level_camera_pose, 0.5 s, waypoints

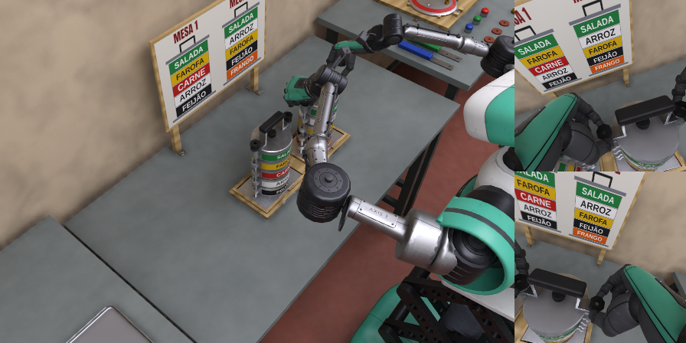R 232 962 1183, -27 94 -23, -65 0 76, 10, tips 15 29 124, 15 63 125, 7 45 62, -10 43 56, -22 42 51. L 136 964 1075, 19 94 28, 83 0 -56, 9, tips 19 -28 124, 15 -62 125, 7 -43 66, -9 -40 59, -21 -40 53. Base. Camera 1201, 0 76 65, 100 0 0
R558741546473594477435500576010t500500500i500500500m500500500r500500500l500500500 L534741519519594528583500444009t500500500i500500500m500500500r500500500l500500500 B500500500

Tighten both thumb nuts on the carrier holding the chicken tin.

R558740546473594477435500576000t515540479i508465482r500499500 L534741519525594524570500429000t499461481i508538479m500499497r499498498l500499498
